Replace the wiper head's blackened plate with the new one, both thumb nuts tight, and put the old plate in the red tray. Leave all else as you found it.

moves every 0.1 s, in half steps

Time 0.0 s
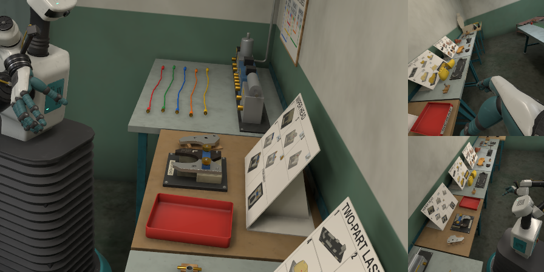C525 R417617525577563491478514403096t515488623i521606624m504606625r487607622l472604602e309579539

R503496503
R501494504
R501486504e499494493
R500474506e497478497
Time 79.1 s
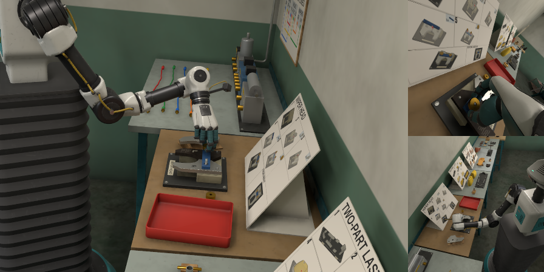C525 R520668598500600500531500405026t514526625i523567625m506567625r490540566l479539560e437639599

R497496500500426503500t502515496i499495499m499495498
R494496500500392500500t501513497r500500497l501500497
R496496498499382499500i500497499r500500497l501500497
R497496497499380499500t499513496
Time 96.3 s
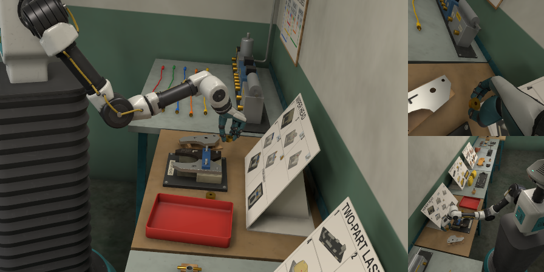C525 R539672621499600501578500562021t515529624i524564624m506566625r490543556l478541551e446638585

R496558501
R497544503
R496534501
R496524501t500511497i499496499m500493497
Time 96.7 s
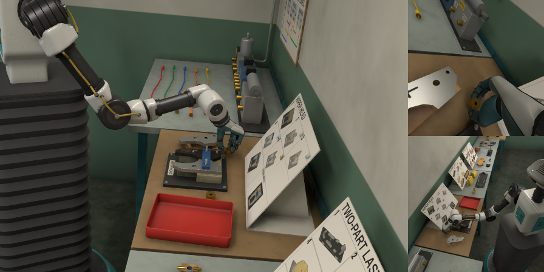C525 R539683621499600500579500562021t515529624i524564624m506566625r490543556l478541551e444639586

R497514500t500504499i500499500m500498499
R499506501t500499500i500501500m500501500
R497502500t500497500i500503500m500503500
Rt500495500i500505500m500505500
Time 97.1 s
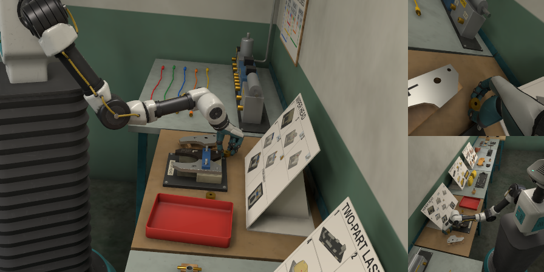C525 R539685621500600500579500562024t515527624i524565625m506567625r490543556l478541551e444639586

Rt500491500i500510500m500509500r500498504l500500503
Rt500490500i500507500m500509500r500499504l500499503
Rt500490501i500504501m500508501r500498507l501498506
Rt500493501i500501501l500499503
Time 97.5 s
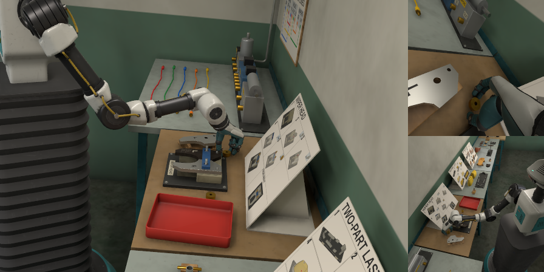C525 R539685621500600500579500562040t515519624i524574625m506575625r490541560l478540554e444639586

R496490501t500495501m501504501r500500504
R496470501m501502500r500500502l500500502
R497440500t500501500m501499500r500500502
R497416500t500504500m500497500
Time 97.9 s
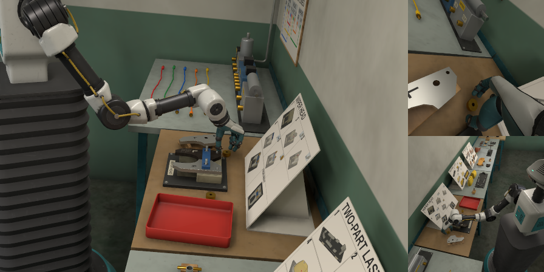C525 R539680621500600500579500562046t515515625i524574626m507578625r490541565l478540558e444639585

R492406488500506500500m500497500r500500501l500500502
R482404471500518500500m499498500r500500501
R467426443500534500500
R453460421500546500500m500499500l501499501
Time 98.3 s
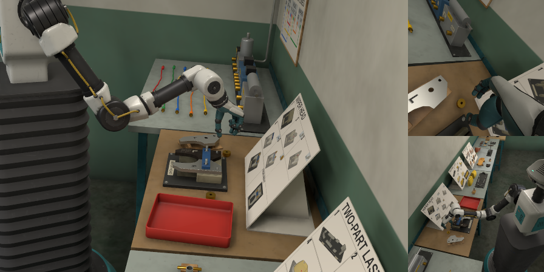C525 R536662615500600501586499552041t515519625i524574626m506575625r490540566l478540559e443640581

R445488407499550499500
R445498407499550499500
R450498413500548500500
R455498424500542500500
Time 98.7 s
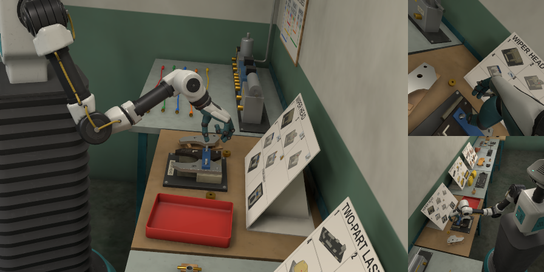C525 R525661596502600501598498519040t515519625i524574626m507574625r490540566l479539560e432645568

R465504440500536500500
R475516461500528500500
R485518478499520501500
R492512491
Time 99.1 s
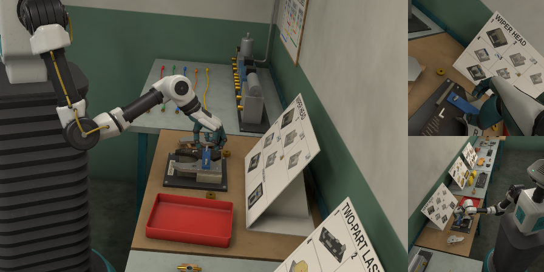C525 R520664586502600501600498498040t515519625i524574626m507574625r490540566l479539560e425647560

hold
hold
hold
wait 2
R500500503
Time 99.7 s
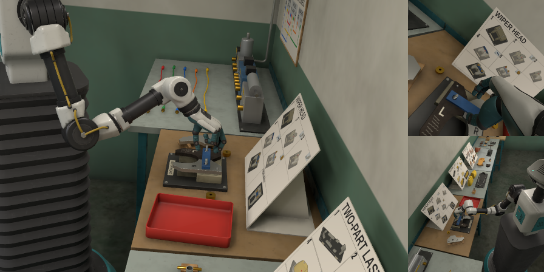C525 R520664586501600500600499498040t515519625i524574626m507574625r490540566l479539560e425647560

hold
hold
hold
R499514501t500504499i499498499m500498499l500500499
R500530503500502497500t501512498i499494499m500495499r500500498l500501498
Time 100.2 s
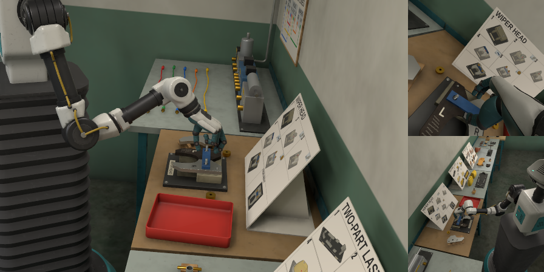C525 R520666586502600500600498498039t515519625i524574625m507574625r490540566l479539560e425647561

R499536501t500505499i500497499m500498499r500500499l500500499
R497528503t501511498i500494499m500495499r500500498l500501498
R497514503t499495501i500502501m500501501r500500501l500500501
hold
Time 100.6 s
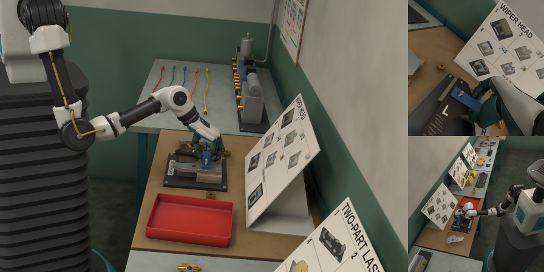C525 R520672586502600500600498497026t516528623i523568624m507570624r490540565l479540558e422648562

Rt499492501
Rt500503501i500494500m500494500
Rt500511500i500487500m500488500
Rt500512500i500487500m500488500
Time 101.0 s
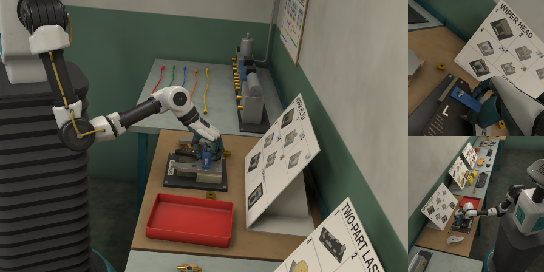C525 R520672586502600500600498497027t515524625i524566626m507566626r490540566l479539559e422648562

Rt501507498i500498499m500499499
Rt502519494i499494497m499494496r500500498l500500498
R499500501t503531487i498488494m499489493r500500497l501500497
Rt503531488i498487495
